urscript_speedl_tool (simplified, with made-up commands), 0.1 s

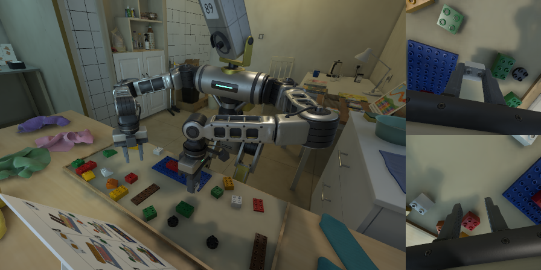R -239 429 565, 0 100 0, 93 0 37, 38. L -8 427 434, 0 100 0, -43 0 -90, 30. Base. Camera 493, 2 49 87, 100 -5 0

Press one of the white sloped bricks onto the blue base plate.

right: speedl(in_tool([0.048, -0.266, -0.005, -0.03, 0.01, 1.19]), a=5)
right: rq_move(166)
left: speedl(in_tool([-0.218, -0.119, -0.029, -0.08, 0.03, 0.11]), a=5)
left: rq_move(252)
set_base([0.000, 0.000, 0.00])
